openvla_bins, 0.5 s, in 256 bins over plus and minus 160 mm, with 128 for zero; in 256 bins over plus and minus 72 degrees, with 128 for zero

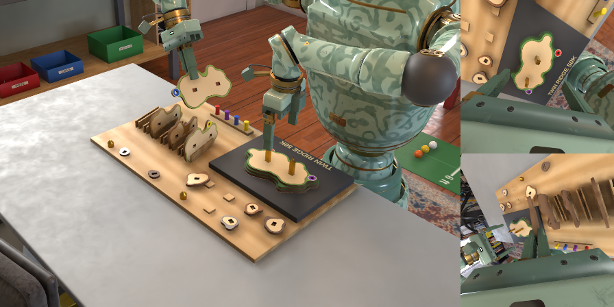R -93 -189 1250, 25 96 9, -58 8 81, 5. L 115 -50 1176, -2 78 63, 54 -52 66, 106. Base. Camera 755, 3 -83 -56

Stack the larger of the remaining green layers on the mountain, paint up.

164 133 104 113 148 118 0 92 69 122 166 81 91 255 128 128 128
